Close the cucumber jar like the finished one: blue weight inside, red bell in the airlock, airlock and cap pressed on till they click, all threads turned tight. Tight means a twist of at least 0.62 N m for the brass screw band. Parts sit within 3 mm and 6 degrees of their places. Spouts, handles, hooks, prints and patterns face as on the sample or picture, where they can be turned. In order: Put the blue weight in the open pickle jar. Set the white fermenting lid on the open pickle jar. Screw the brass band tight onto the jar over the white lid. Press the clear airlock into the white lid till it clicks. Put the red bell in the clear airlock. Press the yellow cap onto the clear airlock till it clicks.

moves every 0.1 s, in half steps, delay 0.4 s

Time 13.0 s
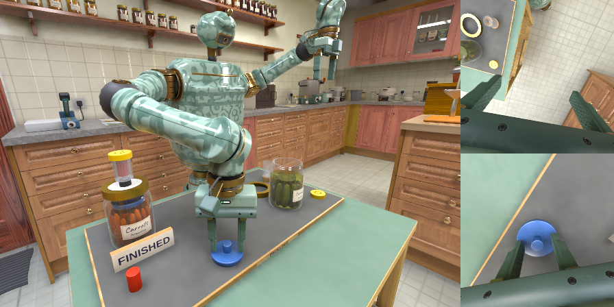C517 R496578338500600500400500504043e436506375 L586493452500600500573500569110e590456522

R500496500
R502474502
R509448509
R524428530
R539422550
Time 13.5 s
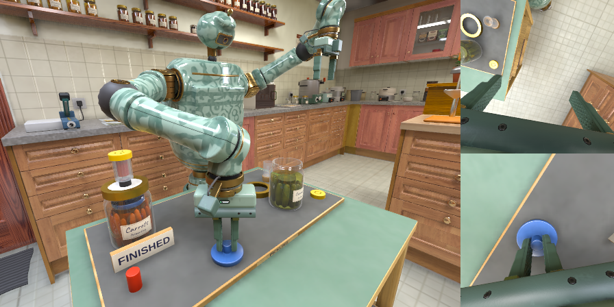C517 R496578338500600500400500504018e435506375 L586493452500600500573500569110e590456522

R549420562
R555422565
R554426567
R556428569
R560434572
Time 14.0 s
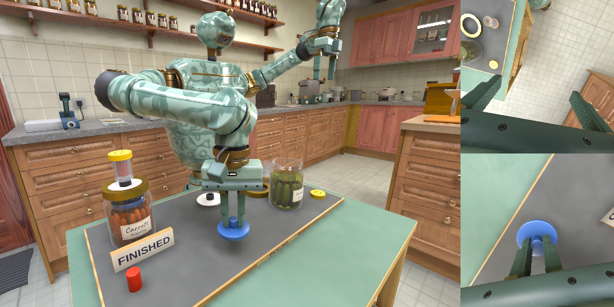C517 R502562345500600500400500504018e436497374 L586493452500600500573500569110e590456522

R563442574
R565452579
R566460583
R566472583
R565480579
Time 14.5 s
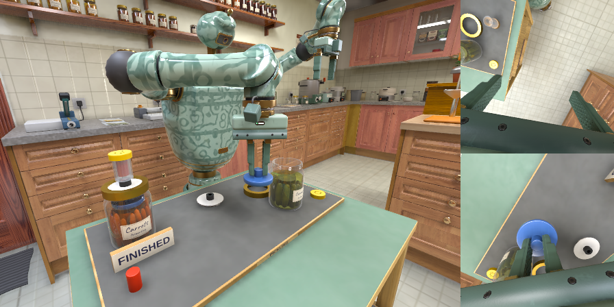C517 R517543364500600500400500504018e447488375 L586493452500600500573500569110e590456522

R551490562e554504518
R536496544
R517498523
hold
hold
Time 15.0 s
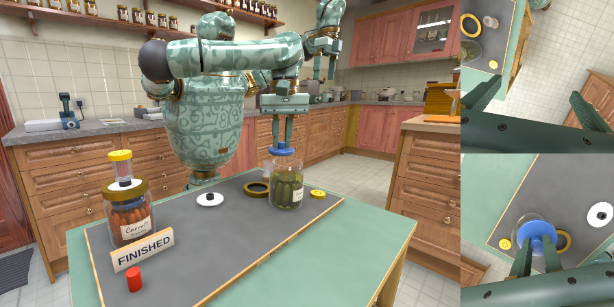C517 R535536385500600500400500504018e463485380 L586493452500600500573500569110e590456522

hold
hold
R500518502
R500540502
R500550502
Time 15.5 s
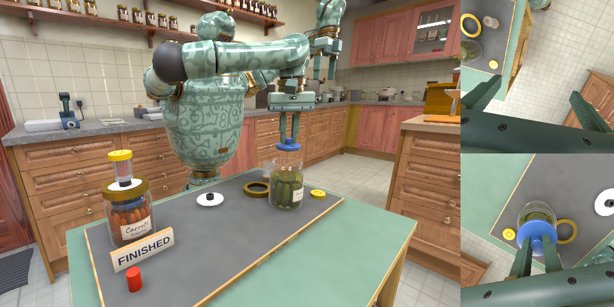C517 R538535389500600500400500504018e466486381 L586493452500600500573500569110e590456522

R500548500
R498546502
R498546502
R500542502
R500534500
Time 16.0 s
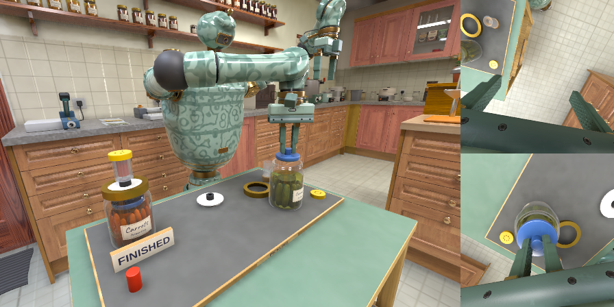C517 R538545389500600500400500504018e466491380 L586493452500600500573500569110e590456522

R500518500
hold
R498502502
hold
R500498500
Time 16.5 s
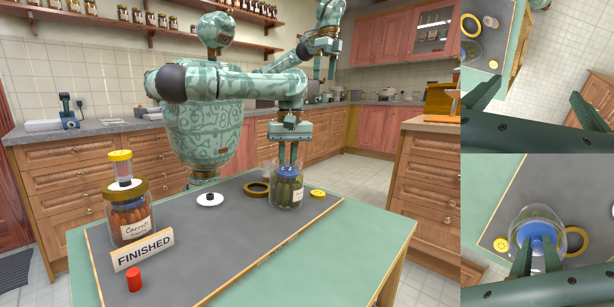C517 R539555389500600500400500504018e466497380 L586493452500600500573500569110e590456522

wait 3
R498500502500500500512
hold
hold
R500498500
hold
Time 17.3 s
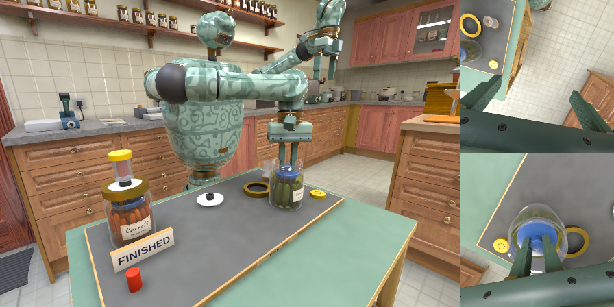C517 R539555389500600500400500504018e466497380 L586493452500600500573500569110e590456522

R500490500
R498480502
R498470502
R498464502
R488456502500498500500
R473450504500494500520
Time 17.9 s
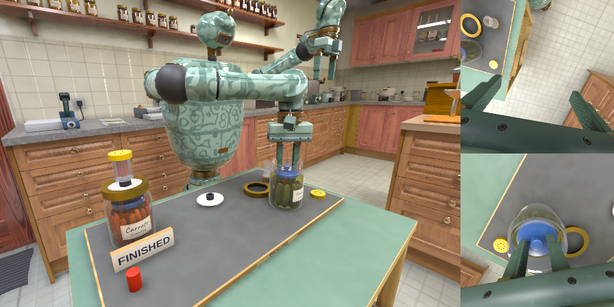C517 R539554389500600500400500504030e466496380 L586493452500600500573500569110e590456522

R446464506500486500500
R420486508500478500500
R403506509500474500500
R397520511500474500500
R401536513502472502500
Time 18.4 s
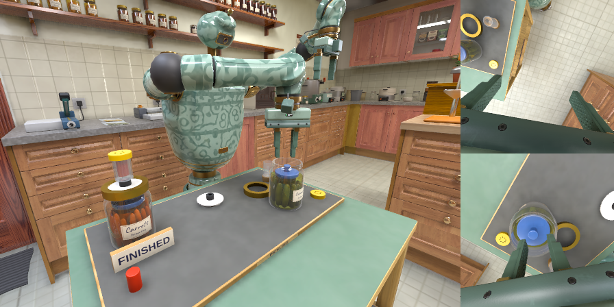C517 R536544390500600500400500502046e463490379 L586493452500600500573500569110e590456522

R405550512502468502500
R411560511500468502500
R411566511500470502500
R413564511502472500500
R420558510502474500500
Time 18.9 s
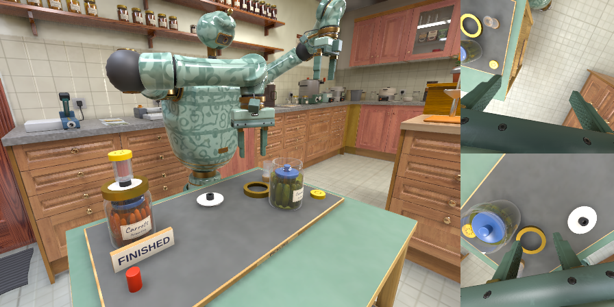C517 R509548392501600500403501476050e436492374 L586493452500600500573500569110e590456522

R436546508500478502500
R455534505500484502500
R475518502
R490506502500498500500
hold
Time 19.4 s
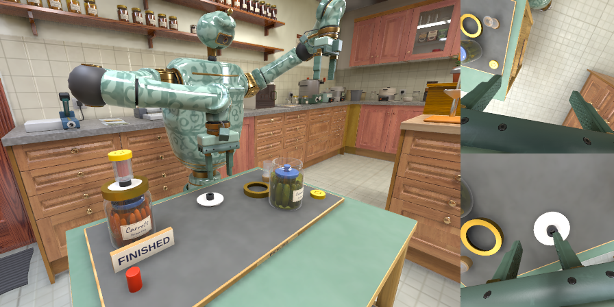C517 R487565394501600500413501451050e416498376 L586493452500600500573500569110e590456522

hold
hold
hold
R499522496
R499544494
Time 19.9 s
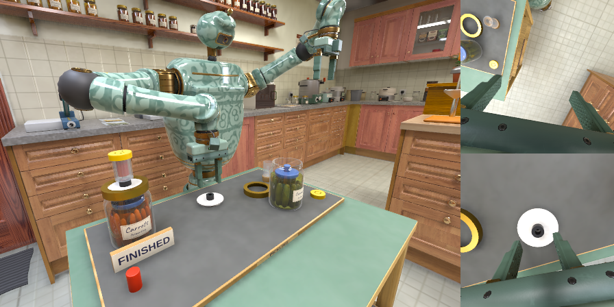C517 R482568395500600500415500447050e413499377 L586493452500600500573500569110e590456522

R499548496
R500542500
R500524502
hold
hold
R500498500500500500466
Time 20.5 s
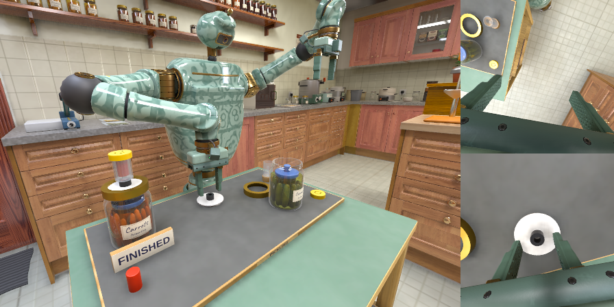C517 R482577394500600500415500447050e414503377 L586493452500600500573500569110e590456522

hold
hold
hold
R500496502
R502478500
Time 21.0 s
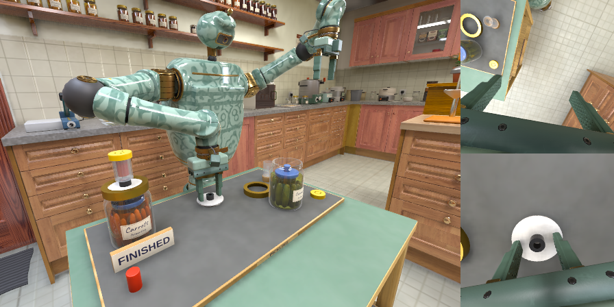C517 R482579394500600500415500447028e414503377 L586493452500600500573500569110e590456522

R508456499500500500490
R527438498
R547426497
R561424495
R570426494
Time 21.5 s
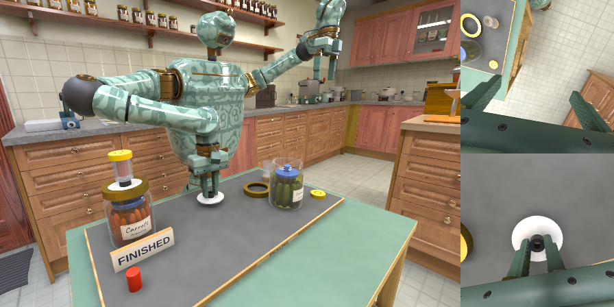C517 R483574393500600500415500447022e414501377 L586493452500600500573500569110e590456522

R572426493
R574428493
R578436494
R584442493
R588452493
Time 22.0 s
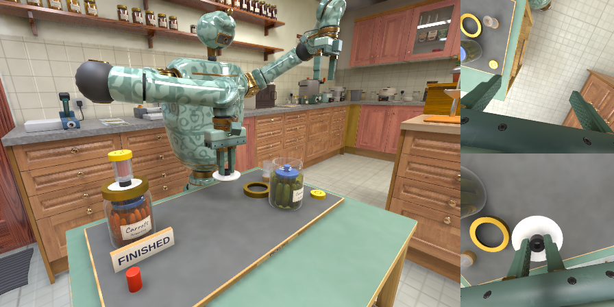C517 R499555392500600500415500447022e429493374 L586493452500600500573500569110e590456522

R592460492
R592472492
R588482491
R570492494
R545498495
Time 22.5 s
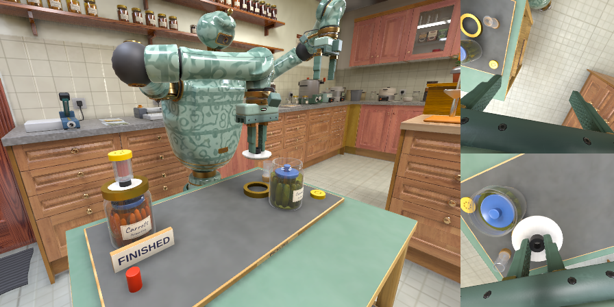C517 R522540391499600501415500447022e451485376 L586493452500600500573500569110e590456522

R523500495
R506500499
hold
hold
R498514500
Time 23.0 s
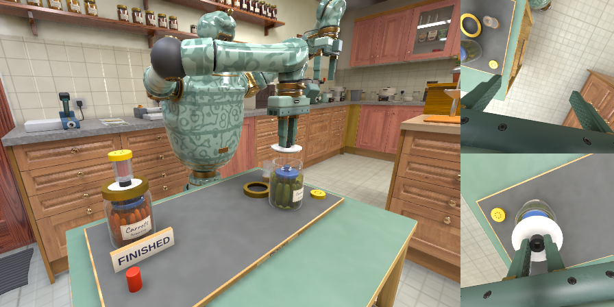C517 R538538389500600501415500447022e466483381 L586493452500600500573500569110e590456522

R498530500
R498534500
R500530500
R500526502
R498524502
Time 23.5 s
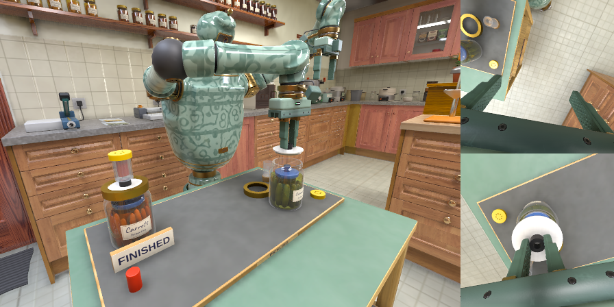C517 R538541389500600500415500447022e465485381 L586493452500600500573500569110e590456522

R498512500
hold
hold
R500500502500500500516
hold
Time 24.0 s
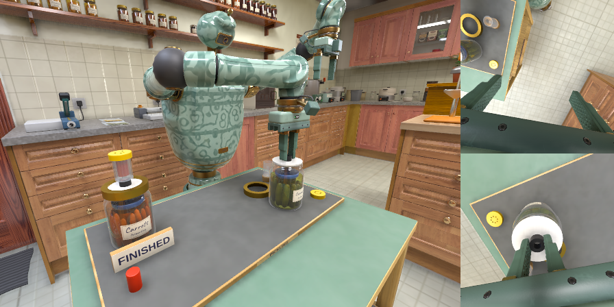C517 R538548389500600500415500447022e466489381 L586493452500600500573500569110e590456522

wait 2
R500496500
R500488500
R497476504
R483460518498498500500e486484496
R466454535498494500540
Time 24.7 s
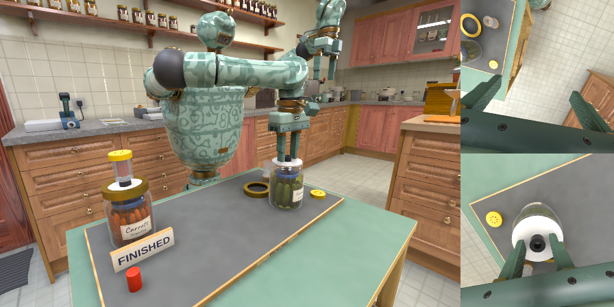C517 R538548389500600500415500447038e466489381 L586493452500600500573500569110e590456522

R449482555500490500540
R441520568502486500540
R449562557502486500532
R461590541502486500500
R471600530502486502500
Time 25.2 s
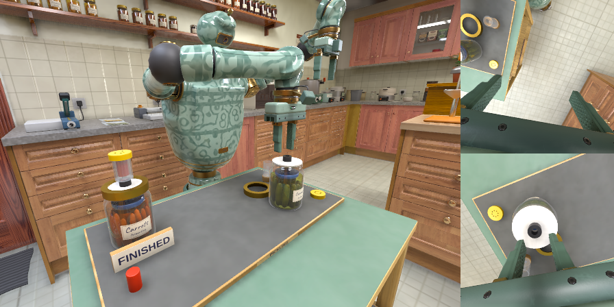C517 R534540394500600499417500444066e461485379 L586493452500600500573500569110e590456522

R476594527500488502500
R481574521500490500500
R485552516
R493526509500496500500
R497508504500498500500
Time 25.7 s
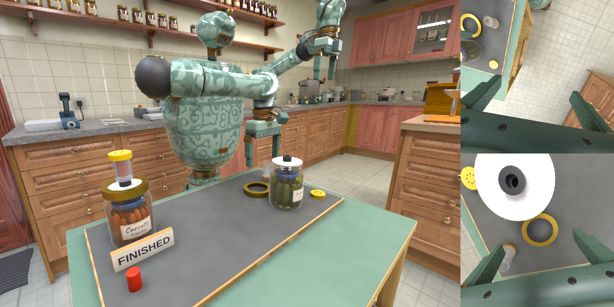C517 R523560406500600500425500434110e456497377 L586493452500600500573500569110e590456522

hold
R500498500
R500500500 L498500500500498502500
R498514498 L493508493495488509500
R498530498 L490516484489478517500
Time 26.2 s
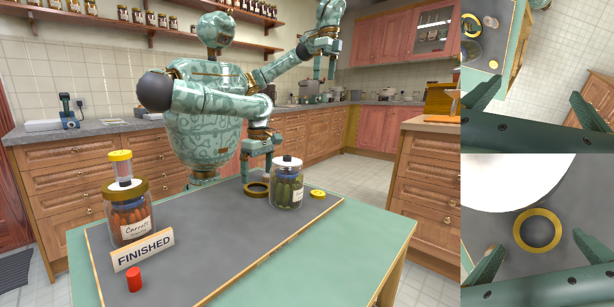C517 R520569409500600500428500431110e456501377 L586493452500600500573500569110e590456522

R498538500e499530504 L487524478487474520500
R500540500 L484530473486472522500
R500536500 L479536468488472523500
R500528500500500500468 L477540464490474525500
R498516502 L477542462490474525500
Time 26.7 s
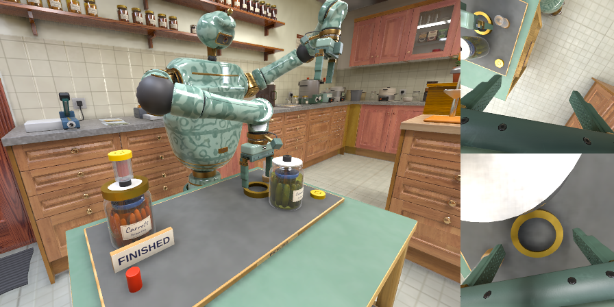C517 R520575408500600500428500431110e456505378 L584496449490599493562512577110e592460523

L479544462492474525500
L477544462492474525500
L478542460494474527500
L480542460494476527500
L480542460494476527500
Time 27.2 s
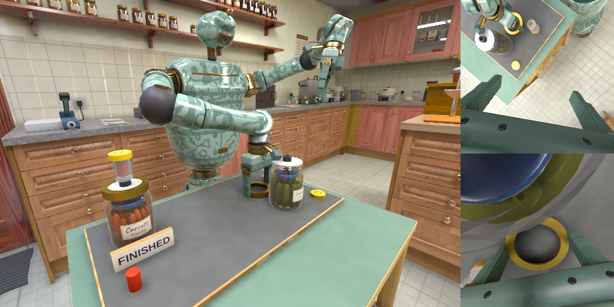C517 R520581408500600500427500431090e456509378 L579508439472594480536530588110e596469521

L477542462496476528500
R500498500 L477542462497478530500
R500478500 L477542462497478530500
R500454500 L479540462499478530500
R500426500500506500500 L479540464499478530500
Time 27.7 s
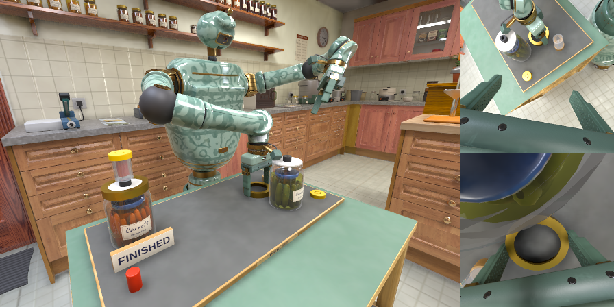C517 R520581408500600500428500431090e456509378 L573519428455583467506540592110e598480518

R500410502500512500500 L477540464499480530500e498562484
R498402502500514500500 L477542464501482533500e495578481
R500398500500516500500 L477542466501482533500e492578485
R500396500500518500500 L477542468501482533500e488576486
R500396498500518500500 L476542470503484533500e482580485
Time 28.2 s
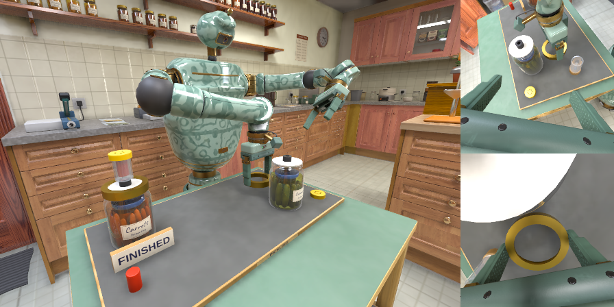C517 R520567408500600500424500434090e455501377 L568531418441568456477537590110e598493514

R510402489500518502500 L474542470503486535500e476582484
R524410475500522502500 L474542470505486535500e470584483
R543438454500522500500 L474542472505486535500e464582484
R558470436500522500500 L474542474505488535500e458578483
R561504432500518500500 L473542476505490535500e454572481
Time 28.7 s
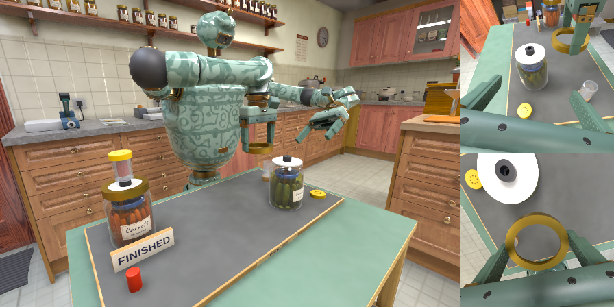C517 R521540407500600500415500447090e454486377 L561543409430549448454524586110e594514509

R556528440498514498500 L475540478505492533500e454562483
R539538457496508497500 L478536483503494521500e462546484
R522534475 L482528487e474526486
R508520489498500500500 L485522492
L489514494
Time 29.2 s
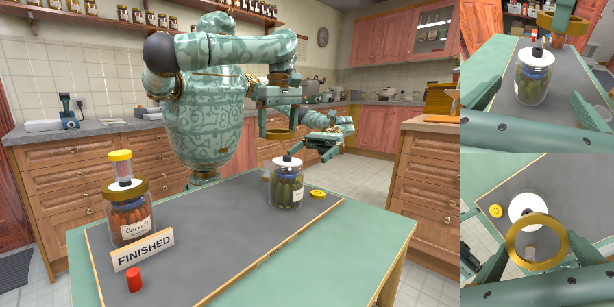C517 R535534392500600501407500464090e463482380 L554555402423527443441502581110e583534504

L494508497
hold
hold
hold
hold
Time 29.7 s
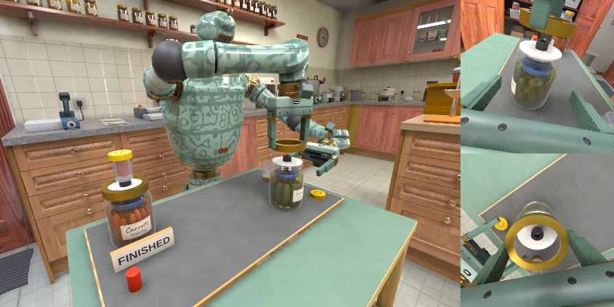C517 R538538389500600500406500465090e465485381 L551560400422525442440500580110e579538502

hold
L500496502
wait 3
R500518502 L486508488
R500536502 L472516473
R500540500 L463520466
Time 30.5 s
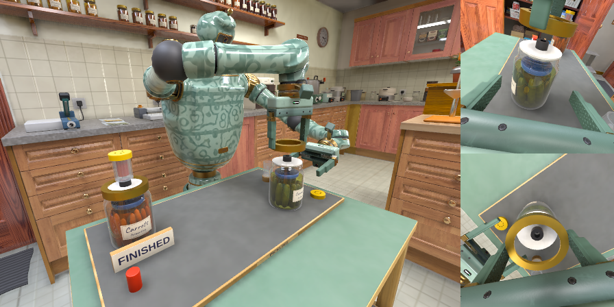C517 R538538389500600500406500465090e465485381 L551560400422526442440500580110e579538502

R500534500 L459516465
R500530502 L453516466
R498528502 L453514466
R498516502 L460512472
L471508479
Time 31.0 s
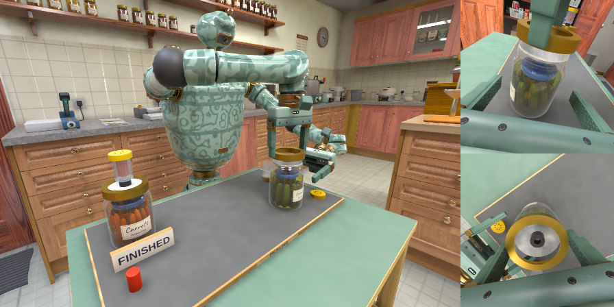C517 R538546389500600500406500465090e466489381 L544564393422525442441500580110e573539495

L483506489
hold
hold
L502498500500500500474
hold
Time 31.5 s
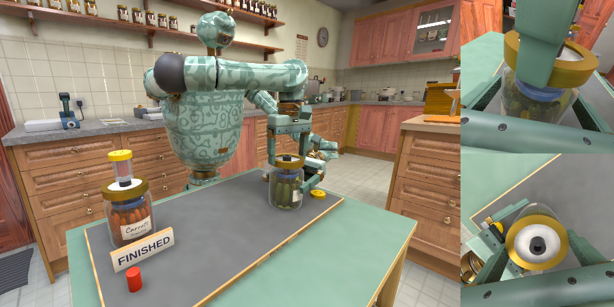C517 R538549389500600500406500465090e466491380 L535567386422525442440500580110e567540488

hold
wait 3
R500504500498528498500
R500504500498558498500
R500504500498582498500
R500504500498596498500e498526500
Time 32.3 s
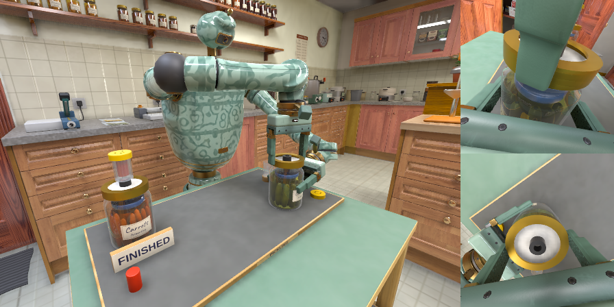C517 R538549389500600500406500465090e466491380 L535567386422526442440500580095e567540488

R500504500498602498500
R498504500498604498500
R500504500498604498500 L498498502
R500504500498604498500
R500504500498604498500
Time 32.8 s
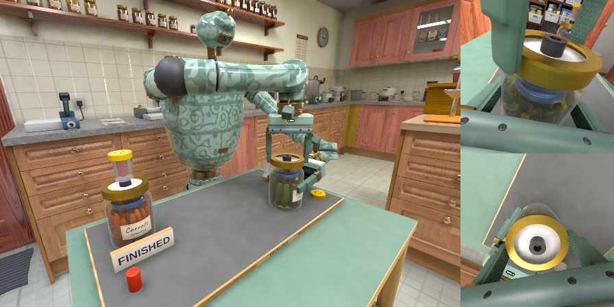C517 R538550389500600500404500528090e466495381 L535567386422526442441500580095e566539488

R500504498498606498500e500532502
R500504498498604498500
R500502498498604498500
R500502498496604497500
R500502498496604499500
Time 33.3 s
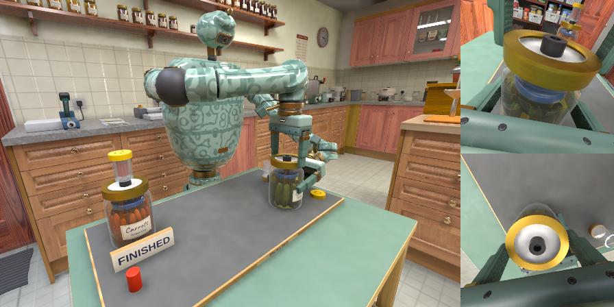C517 R538550389500600501468499595090e466501381 L535567386422525442440500580095e566539488

R500502498498606500500e500512502
R498502498496604499500e498500498
R500502498496604499500e500496498
R500502498498604500500
R498502498498604500500e500498500
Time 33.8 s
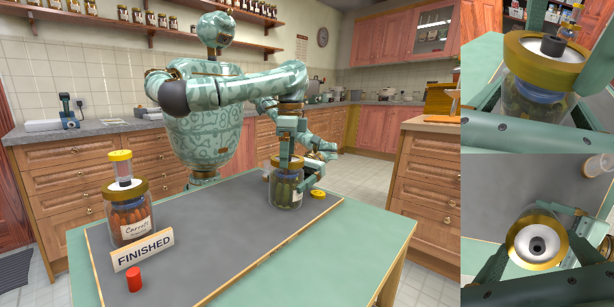C517 R538550389500600501559499581090e466506382 L535567386422525442440500580095e566540488

R498502498498604500500e500494500
R498502498498606500500
R500502500498604500500e502500500
R500502498498604500500
R500502498498604500500e502498500
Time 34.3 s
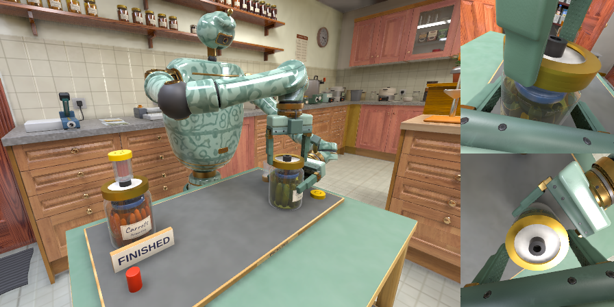C517 R538550389500600501600500499090e466505381 L535567386422525442440500580095e566540488

R498500498498604500500e500496500
R498500498498602500500
R500500498498590500500
R500500500498572500514
R500500500498542500500
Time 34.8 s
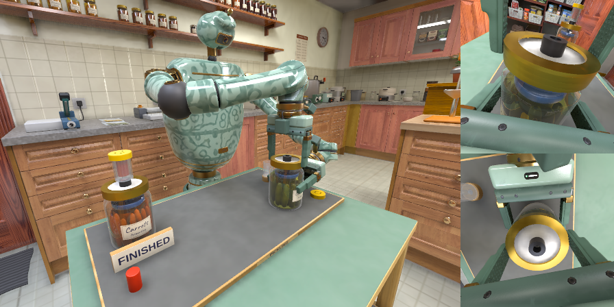C517 R538550389500600501557500418090e466505381 L535567386422525442440500580095e566540488

hold
R498498500500502500500
R498498500500496500500
R498498502500472500500
R500498502500444500500
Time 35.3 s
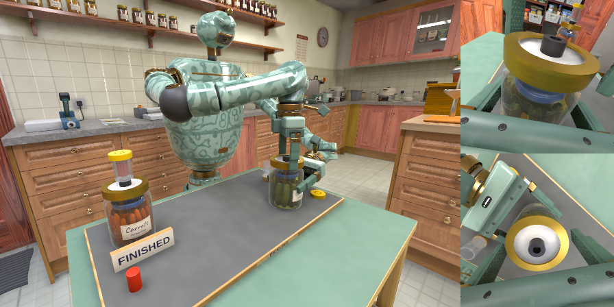C517 R538551389500600500498500400104e466508382 L535567386422525442440500580095e566540488

R500498502500420500500
R498498500500404500500
R498498500500396500500
R500498502500396502500
R500498502500396502500
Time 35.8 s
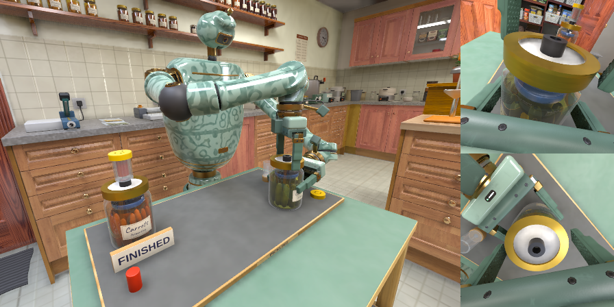C517 R538550389500600500526500403104e466506382 L535567386422525442440500580095e566540488

R500498502500396500500
R498498502500394500500
R498498502500394500500
R500498502500394500500
R500498502500394500500
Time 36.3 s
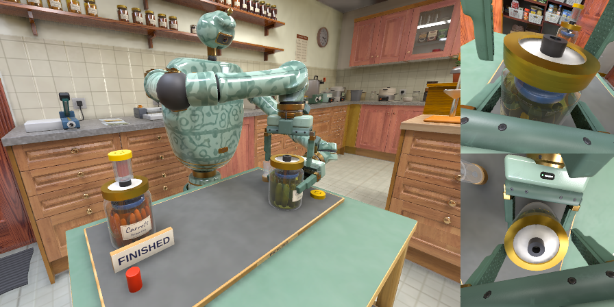C517 R538550389500600500594500466104e466499381 L535567386422525442440500580095e566540488

R500498500500394500500
R498500500500396500500
R498498502500394500500
R498498502500396500500
R500498502500396500500
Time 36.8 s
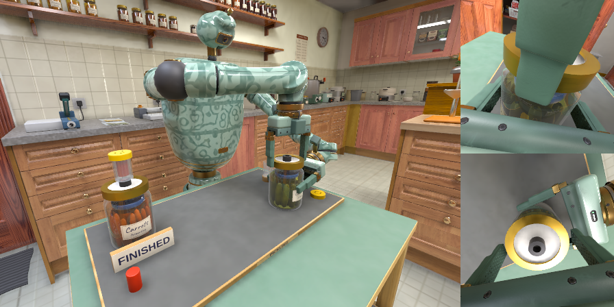C517 R538550389500600500580500560104e466493380 L535567386422525442440500580095e566540488

R500500502500394502500
R500498500500396502500
R500498502500396500500
R498498502500394500500
R498498500500394500500
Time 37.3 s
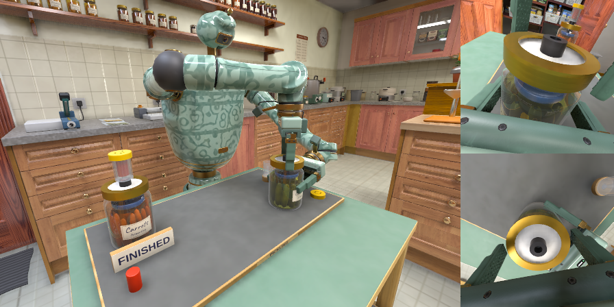C517 R538551389500600500495500600104e466489381 L535567386422525442440500580095e566540488

R500498500500394500500
R498498502500396500500
R498498502500394500500
R498498502500394502500e500498500
R500498500500396502500
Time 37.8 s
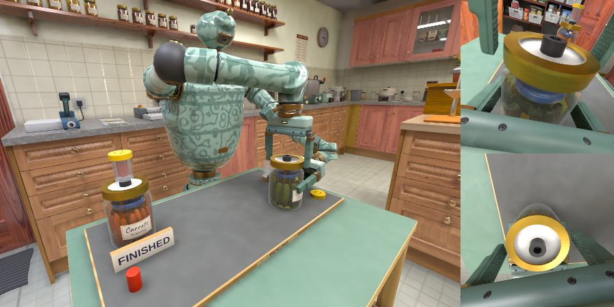C517 R538550389500600500414500552104e466485381 L535567386422525442440500580095e566540488

R500500500500398500500
R500498502500412500500
R498500502500428500500
R500498502500460500500
hold
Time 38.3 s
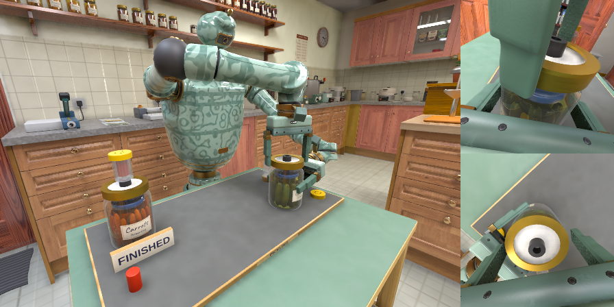C517 R538550389500600500409500458104e466483382 L535567386422525442440500580095e567540489

hold
R500498500500500500474
hold
hold
hold
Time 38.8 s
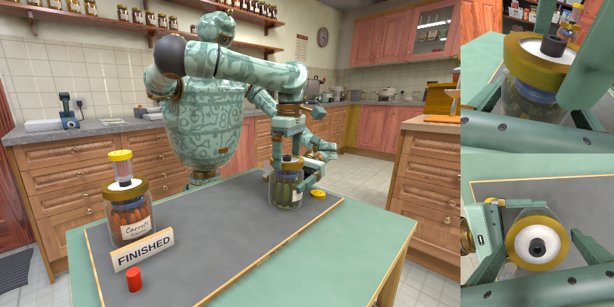C517 R538550389500600500435500424104e467482382 L535567386422525442440500580095e567540489

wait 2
R498500502500528500500
R498500502500558500500
R498500502500582500500
R498500502500598500500
R500500502500604500500
